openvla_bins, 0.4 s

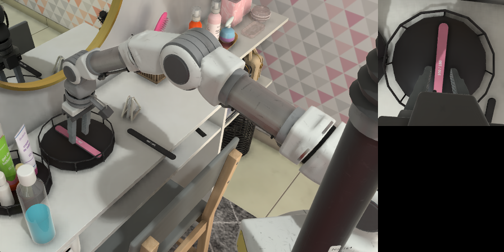R -293 22 1177, -20 63 75, 60 -52 61, 34. Camera 888, 7 -72 -69

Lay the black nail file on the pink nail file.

185 107 110 128 128 128 108
